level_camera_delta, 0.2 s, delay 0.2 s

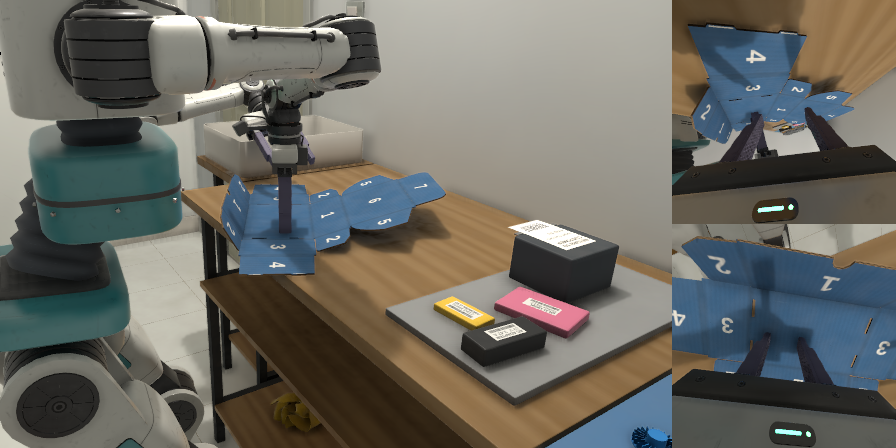R -93 394 1061, 0 100 0, -9 0 100, 50. L -90 323 1276, 47 54 -70, 87 -17 46, 77. Base. Camera 1189, 1 35 94, 100 -3 0

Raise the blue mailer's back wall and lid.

R499511499500500501499 L580548510495492520551 B500500500
